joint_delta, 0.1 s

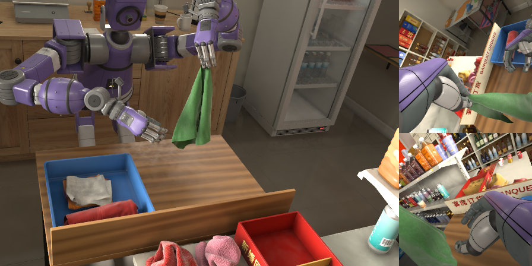R joints 112 46 -78 111 70 -28 88, 555 35 217, -10 89 -45, 99 11 0, 35, tips 15 22 124, 21 71 125, 4 72 126, -13 72 122. L joints 152 42 -70 90 88 -97 9, 531 173 431, 18 25 -95, -82 58 0, 0, tips 14 -40 125, 20 -51 126, 4 -46 125, -12 -47 121. Torso joints 339. Base. Camera 1634 -404 927, -75 41 -52, 39 91 16

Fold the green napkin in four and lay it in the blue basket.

R520518477491573527436499t500499500i500500500m500501500r500500500 L499500500501500501500500t503480492i499512495m500504498r500500500 B500500500
